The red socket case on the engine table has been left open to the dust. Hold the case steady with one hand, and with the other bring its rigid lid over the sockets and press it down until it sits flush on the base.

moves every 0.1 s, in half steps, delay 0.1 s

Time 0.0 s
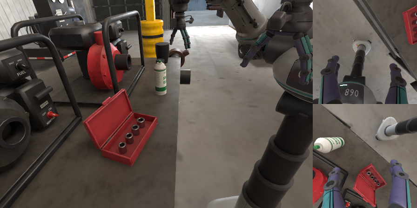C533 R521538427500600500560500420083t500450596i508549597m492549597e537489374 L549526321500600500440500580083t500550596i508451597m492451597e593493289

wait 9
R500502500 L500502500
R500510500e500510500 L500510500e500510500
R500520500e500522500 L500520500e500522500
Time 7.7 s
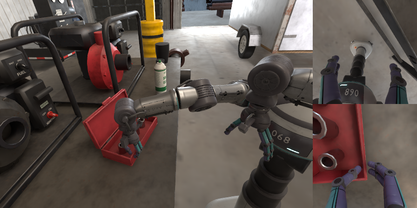C533 R474607346500600500593500462009t500489596i508510597m492510597e528560358 L549572321500600500440500580083t500550596i508451597m492451597e593539289

R501506501t500505500i500494500m500494500
R501504501i500499499m500499499
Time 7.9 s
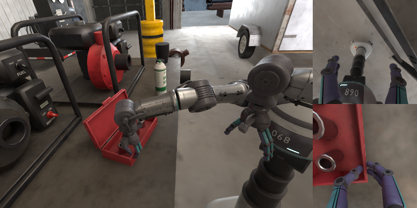C533 R474607346500600500593500462005t500491596i508508597m492508597e528561358 L549572321500600500440500580083t500550596i508451597m492451597e593539289

R500502500t500512493i500489494m500489494
Rt500526480i500478485m500478485
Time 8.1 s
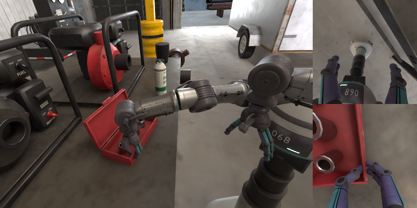C533 R474608346500600500592500462003t500492597i508506598m492506598e528561357 L549572321500600500440500580083t500550596i508451597m492451597e593539289

R504502501500496500500t500532464i500470475m500470475
R513500501500488500500i500470475m500470475
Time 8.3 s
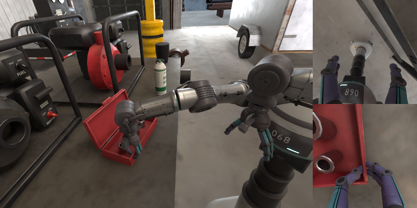C533 R474608346500600500592500462001t500494596i508506597m492506597e528561357 L549572321500600500440500580083t500550596i508451597m492451597e593539289

R526500502500478500500t500531466i500470476m500470476
R536498503500472500500
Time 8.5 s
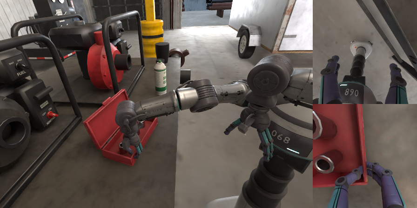C533 R475608346500600500594500466000t500495595i508505596m492505596e529559356 L548572321500600500440500580083t500550596i508451597m492451597e593539289

R541498502500466500500m500471477e533454482
R541498502501464501500
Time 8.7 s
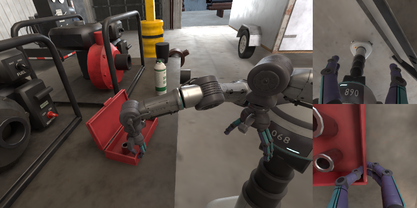C533 R479608346500600500597500475000t500495595i508505596m492505596e533555354 L549572321500600500440500580083t500550596i508451597m492451597e593539289

R541498502501468501500
R541496502500474500500
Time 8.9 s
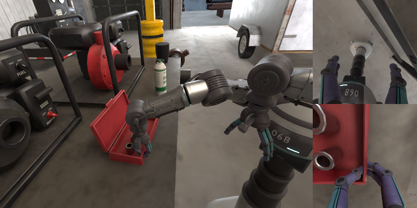C533 R483609347500600500599500488000t500495595i508506597m492504596e536551352 L549572321500600500440500580083t500550596i508451597m492451597e593539289

R540494501500476500500
R540494501500476500500i500469474m500472478
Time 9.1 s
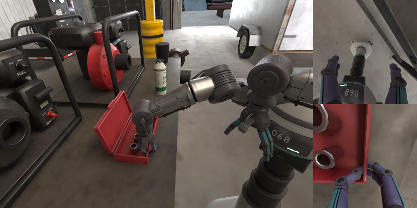C533 R487609347500600500600500498000t500494595i508506597m492504596e540547351 L549572321500600500440500580083t500550596i508451597m492451597e593539289

R534496501500480500500
R527496500500486500500
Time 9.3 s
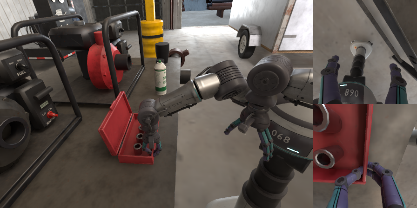C533 R491609347500600500600500507000t500494595i508506597m492504596e543545350 L549572321500600500440500580083t500550596i508451597m492451597e593539289

R516496501500492500500
R508498500
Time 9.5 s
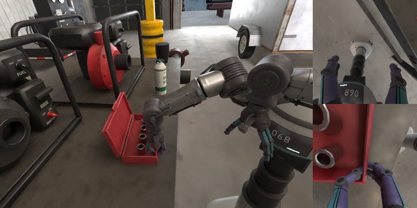C533 R494609347500600500599500512000t500494595i508506597m492504596e545543349 L549572321500600500440500580083t500550596i508451597m492451597e593539289

hold
hold
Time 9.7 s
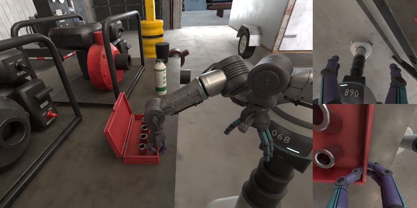C533 R495608348500600500599500513000t500494595i508506597m492504596e545542349 L549572321500600500440500580083t500550596i508451597m492451597e593539289

R501496499t500530471i500471477m500475481 L492506503501512511500t500499500i500501500m500501500
R501494499t500517490i500485492m500487493 L480514507500522521500t500496500i500504500m500504500
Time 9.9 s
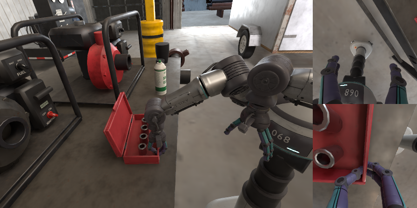C533 R495608348500600500599500513000t500494595i508506597m492504596e546542349 L549572321500600500440500580083t500550596i508451597m492451597e593539289

R501488499t500499500i500499500m500499500 L471522508501526525500t500492500i500508500m500508500
R501478499i500501500m500501500 L466526510501528525500t500490500i500510500m500510500
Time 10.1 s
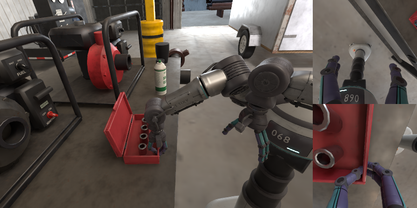C533 R495608347501600500599499513000t500494595i508506597m492504596e546542349 L546574322492600500447496585083t500549596i508452597m492452597e593539288

R500462500 L464528510501528525500t500489500i500511500m500511500
R499450501500500503500t500501499i500500499m500501499 L465528511501526525500t500491500i500511500m500511500
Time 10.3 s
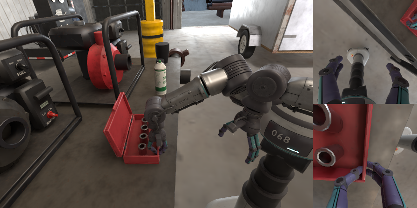C533 R495606347501600500599499513004t500491596i508507597m492505597e546541349 L542577323483599502457491590073t500543596i508458597m492458597e592541287

R490454508502502504500t500499500i500502500m500503500 L464528513501526525500t500493500i500504500m500504500
R481462515502504507500t500493500i500506500m500508500 L462528512501526525500t500495500i500504500m500504500
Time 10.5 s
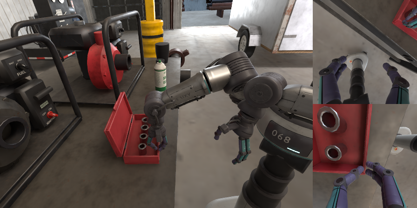C533 R495601347500600500599500513002t500493595i508507597m492505596e548540350 L538580324474597504467487593061t500537596i508465597m492465597e591543286

R470462521503504511500t500489501i500510500m500511501 L461528510501528525500t500498500i500501500m500501500
R464458524505506513500t500487501i500512500m500513501 L464528510503528527500t500493500i500511499m500511499
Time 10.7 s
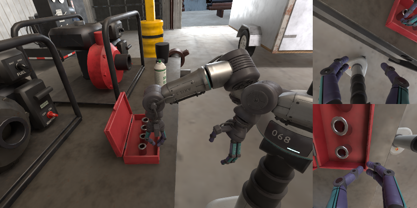C533 R493597349497600501599503512006t500491595i508509597m492508596e548539351 L534583325466594507477484596055t500533596i508467597m492467597e590545285

R462456527506506514500t500487501i500512500m500513501 L464528510503526527500t500504500i500501500m500501500
R460454529505506515500t500488500i500512500m500513500 L464528510501526525500t500501500i500501500m500501500
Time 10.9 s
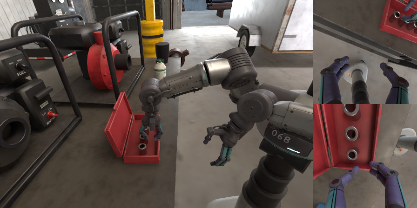C533 R489592351493600503599507510020t500483596i508515597m492515597e547538352 L530586326458590512489482598051t500532596i508469597m492469597e589548284

R460456529503508514500t500492500 L462530512501526525500t500500499i500501500m500501500
R460456529505508513500t500496500 L464528513501526525500i500499500m500499500
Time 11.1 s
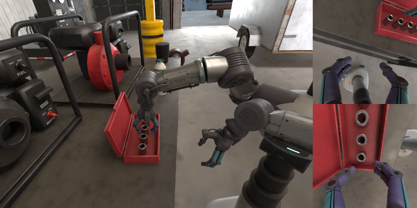C533 R485588354487599505599513508035t500476596i508522597m492522597e545538354 L526589327451586517501481598051t500533597i508471597m492471597e588551283

R460458529506506514500t500499500 L462528512501526525500
R459458530505506515500e478514512 L462528512501526525500t500499500i500499500m500499500
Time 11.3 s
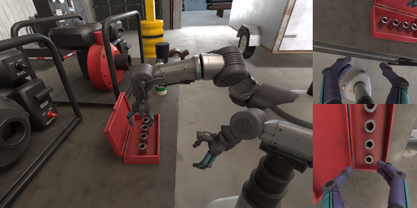C533 R480583357483598507598517505043t500472596i508526597m492527597e543538356 L522592329445581522512481598048t500531596i508472597m492472597e586554282

R459460530505508515500e476518511 L462528512501526525500
R457462529506508514500e470518521 L464528513500528527500
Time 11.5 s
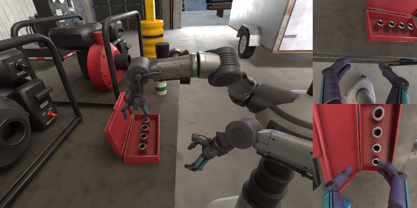C533 R476578361477597509597522503044t500472596i508527597m492527597e541539357 L517595330440575528523483596048t500530596i508471597m492471597e585558282

R456464530506506514500e465520530 L464528513500528527500
R453468533503506514500e461526537 L462528514501526525500
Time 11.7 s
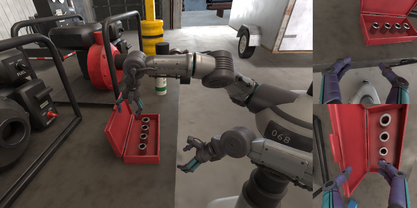C533 R471574364473595512596527501044t500472596i508527597m492527597e538541359 L513598332437569534534486593048t500530596i508471597m492471597e583563282

R451478533503506514500 L461528516503526524500
R452490532506506514500 L464526516501528525500
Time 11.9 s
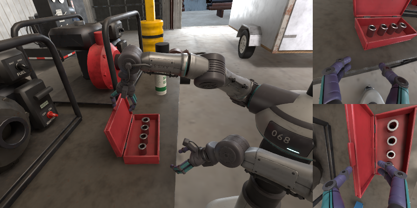C533 R466571367468594514595532499044t500472596i508527597m492528597e533544363 L509601333434563541545489589048t500530596i508471597m492471597e582568283

R468508523505506513500 L471522514501528525500
R484520512503504508500 L481516509501524525500
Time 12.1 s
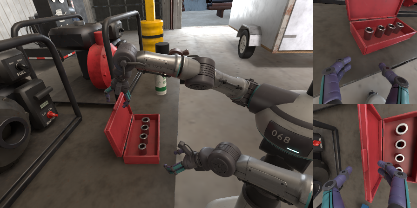C533 R460570371464592517593537498044t500472596i508527597m492528597e528548369 L505604335433557548554493584048t500530596i508471597m492471597e580574284

R496514502 L492508503501514517500
hold
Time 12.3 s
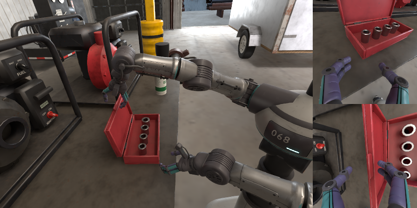C533 R458572372461590519592540497044t500472596i508527597m492528597e528549368 L503606336433550555562498578048t500530596i508471597m492471597e580579285

R500500500499500501500
hold
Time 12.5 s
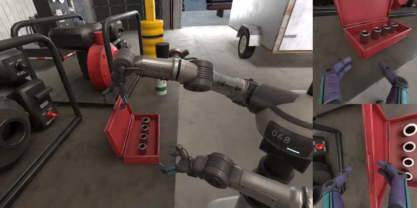C533 R458573372461590519592540497044t500472596i508527597m492528597e528549368 L502606336433548556564500577048t500530596i508471597m492471597e580581286

L500498500
hold
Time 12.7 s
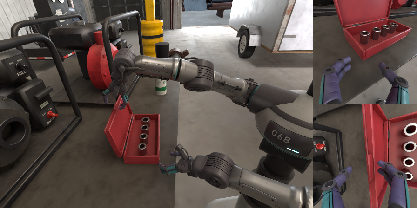C533 R458572372461590519591541497044t500472596i508527597m492528597e529549367 L502606336433548556564500577048t500530596i508471597m492471597e580581286

R501500501 L497500503t500499500i500502500m500502500
R507510501 L489506512t500495500i500505500m500505500
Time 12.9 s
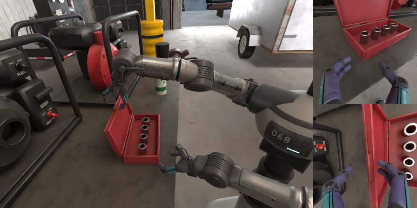C533 R458573372461590518591541497044t500472596i508527597m492528597e529549367 L502606336433549556564500577048t500530596i508471597m492471597e580581286

R514522499 L478514521
R514530499 L473518524t500495500i500505500m500505500
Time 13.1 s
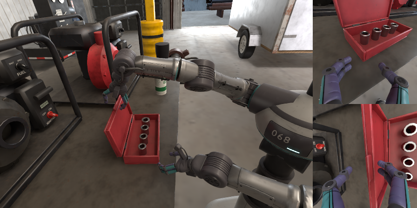C533 R459573372461590518591541497044t500472596i508527597m492528597e530548366 L501606337433549556564500577045t500529596i508472597m492472597e579582287

R508532500 L474518522t500495500i500505500m500505500
R506530500 L481514518t500495500i500505500m500505500
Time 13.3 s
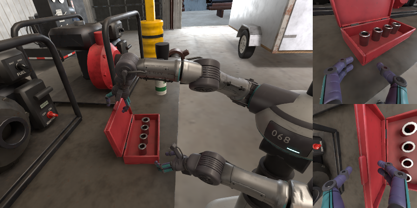C533 R460577372460590518591541497044t500472596i508527597m492528597e532547362 L498608340433548556564500577039t500526596i508475597m492475597e577584292

R506522500 L485510513t500495500i500505500m500505500
R503514500 L490506508t500495500i500505500m500505500
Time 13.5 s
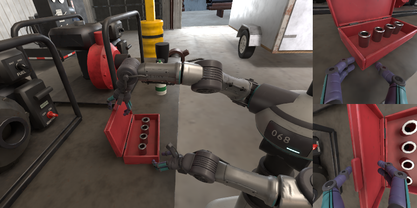C533 R461580372461590518591541497044t500472596i508527597m492528597e533547360 L496610342433549556564500577034t500523596i508478597m492478597e576585297

R500508500 L496504504t500495500i500505500m500505500
R500504500 Lt500495500i500501500m500505500
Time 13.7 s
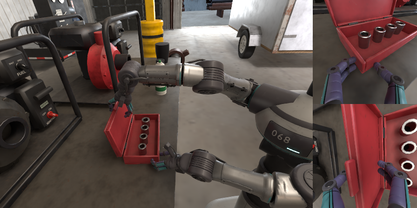C533 R461582372461590518591541497044t500472596i508527597m492528597e533547360 L495611343433549556564500577028t500520596i508480597m492481597e576586300

Lt500501500m500505500
Lt500501500m500505500
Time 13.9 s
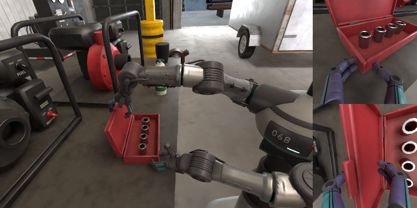C533 R461582372461590518591541497044t500472596i508527597m492528597e533547359 L495611343433548556564500577026t500519596i508480597m492483597e576586300

Li500501500m500506500
R503498500m500499500 Lt500494499i500504499m500503499
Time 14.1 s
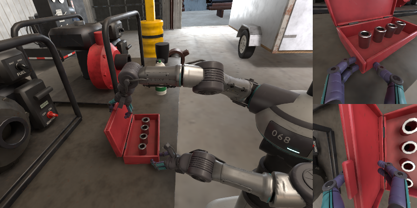C533 R461582372461590518591541497044t500472596i508527597m492528597e533547359 L495611343433548556564500577026t500520596i508480597m492485597e576586300

R510496501500500497500 Lt500490498i500506499m500504498
R520494502498500496500
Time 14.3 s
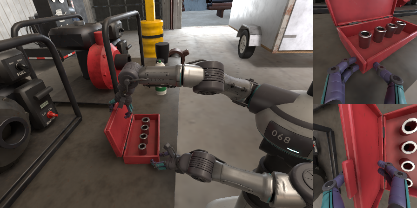C533 R461582372461590518591541497044t500472596i508527597m492527597e533547359 L495611343433548556564500577025t500519596i508480597m492486597e576586300

R531490501497498492500 Li500506499m500506498
R541486500497498486500
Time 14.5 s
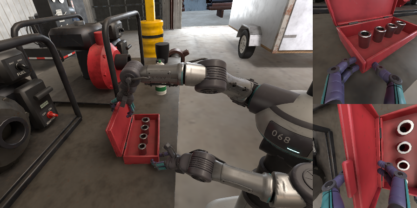C533 R464582372463591518592539497044t500471596i508527597m492527597e535546359 L495611343433549556564500577023t500518596i508480597m492486597e576586300

R550486499495498482500
R557488497493498480500t500502500 Li500507499
